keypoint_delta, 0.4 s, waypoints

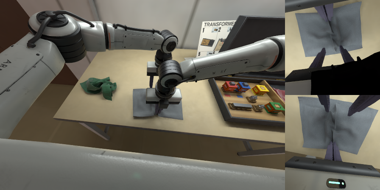R 79 443 218, 1 100 5, 100 0 -2, 2. L 85 423 344, 0 100 -2, -100 0 4, 61. Base. Head 6 54. Camera 1267, 0 81 58, 100 0 0

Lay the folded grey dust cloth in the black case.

R500500500505500500496500500 L503497527496501506505501502 B500500500
